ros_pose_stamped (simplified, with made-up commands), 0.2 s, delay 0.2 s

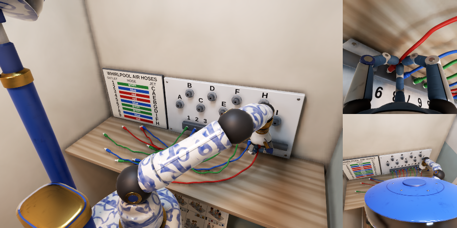R 603 -259 949, 24 4 -97, -12 99 2, 7, tips 0 -11 133, 9 7 132, -10 6 134. Base. Camera -285 -366 1655, 73 46 -50, 50 -87 -7
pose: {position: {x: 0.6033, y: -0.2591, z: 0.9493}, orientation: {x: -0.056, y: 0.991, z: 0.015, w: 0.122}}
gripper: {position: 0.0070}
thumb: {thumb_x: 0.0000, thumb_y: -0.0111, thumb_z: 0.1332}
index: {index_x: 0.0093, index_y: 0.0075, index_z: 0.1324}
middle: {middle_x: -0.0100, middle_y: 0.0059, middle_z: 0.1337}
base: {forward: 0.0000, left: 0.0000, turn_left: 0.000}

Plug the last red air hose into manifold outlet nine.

pose: {position: {x: 0.6142, y: -0.2582, z: 0.9489}, orientation: {x: -0.057, y: 0.991, z: 0.015, w: 0.123}}
gripper: {position: 0.0088}
thumb: {thumb_x: 0.0000, thumb_y: 0.0086, thumb_z: 0.1170}
index: {index_x: -0.0128, index_y: -0.0075, index_z: 0.1096}
middle: {middle_x: 0.0146, middle_y: -0.0086, middle_z: 0.1081}
base: {forward: 0.0002, left: 0.0000, turn_left: 0.000}
